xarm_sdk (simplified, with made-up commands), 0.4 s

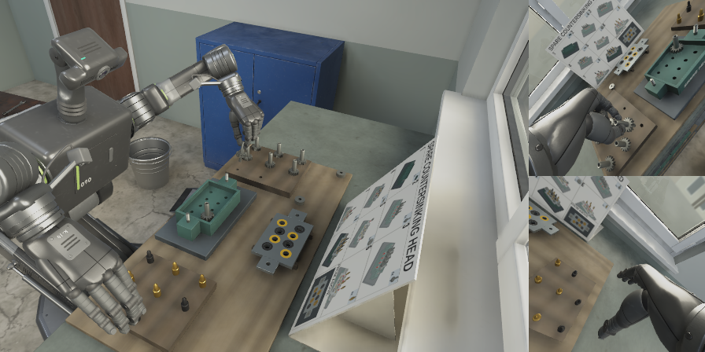R 550 -353 166, 0 0 -100, 100 -1 0, 96, tips 15 -12 123, 21 106 124, 4 106 125, -13 107 122, -28 104 102. L 490 202 113, 2 0 -100, -94 35 -2, 1, tips 15 -34 125, 16 -57 126, 6 -44 69, -10 -41 62, -22 -40 56. Base. Camera 875 -550 633, -31 74 -60, 91 42 5
right.set_servo_cartesian([549.7, -352.9, 165.8, 179.9, 0.0, 89.6])
right.set_gripper_position(850)
right.move_thumb(14.9, -12.0, 123.1)
right.move_index(21.1, 105.7, 124.2)
right.move_middle(3.9, 106.3, 125.3)
right.move_ring(-12.6, 106.7, 121.6)
right.move_little(-28.2, 104.4, 102.2)
left.set_servo_cartesian([490.3, 202.3, 112.5, -179.1, 0.2, -110.2])
left.set_gripper_position(9)
left.move_thumb(15.2, -34.3, 124.6)
left.move_index(15.8, -57.2, 125.9)
left.move_middle(6.2, -43.7, 69.3)
left.move_ring(-10.3, -41.0, 61.5)
left.move_little(-21.8, -40.2, 55.7)
base.move(0.0, 0.0, 0.0)

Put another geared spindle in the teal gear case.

right.set_servo_cartesian([549.5, -352.7, 165.9, 179.9, 0.0, 89.6])
left.set_servo_cartesian([490.4, 202.0, 136.6, -179.1, 0.2, -110.2])
left.set_gripper_position(4)
left.move_thumb(15.0, -37.8, 123.8)
left.move_index(16.1, -54.0, 124.9)
left.move_middle(6.1, -43.5, 69.8)
left.move_ring(-10.0, -40.6, 62.1)
left.move_little(-21.4, -40.3, 55.4)
base.move(0.0, -0.1, 0.0)
